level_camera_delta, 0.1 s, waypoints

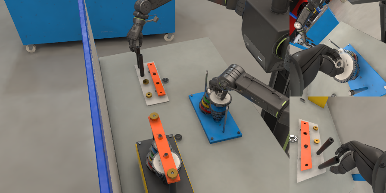R -109 912 1300, 0 100 0, -54 0 -84, 39, tips 12 14 105, 20 66 106, 5 65 106, -9 34 56, -18 33 50. L 235 878 890, 0 100 0, 22 0 -98, 21, tips 11 -22 104, 20 -55 105, 5 -56 105, -8 -36 47, -18 -35 43. Base. Camera 1047, -6 70 72, 100 8 0

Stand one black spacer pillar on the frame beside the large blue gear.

R501504500500500500499t500500500i500500500m500500500r500500500l500500498 L500529500500500500486t503476492i498511496m500514493r500500500l500500500 B499500500
